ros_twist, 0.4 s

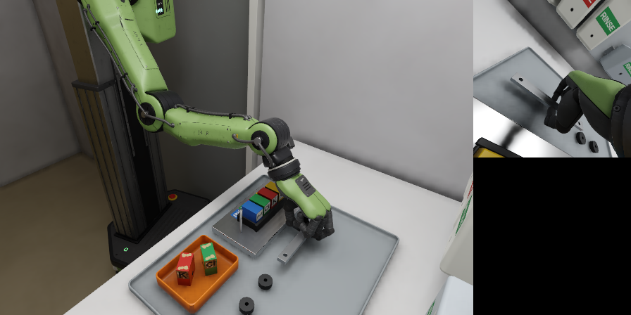R 663 -358 35, 0 -16 -99, 96 -27 5, 5, tips 18 32 106, 19 61 108, 6 44 65, -10 42 57. Camera 708 -832 537, -32 76 -56, 92 39 0

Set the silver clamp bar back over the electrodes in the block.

twist: {linear: {x: -0.120, y: 0.050, z: 0.131}, angular: {x: -0.02, y: -0.03, z: -0.02}}
gripper: {position: 0.000}
thumb: {thumb_x: 0.000, thumb_y: 0.000, thumb_z: 0.000}
index: {index_x: 0.000, index_y: 0.000, index_z: 0.000}
middle: {middle_x: 0.000, middle_y: 0.003, middle_z: -0.005}
ring: {ring_x: 0.000, ring_y: 0.003, ring_z: -0.004}
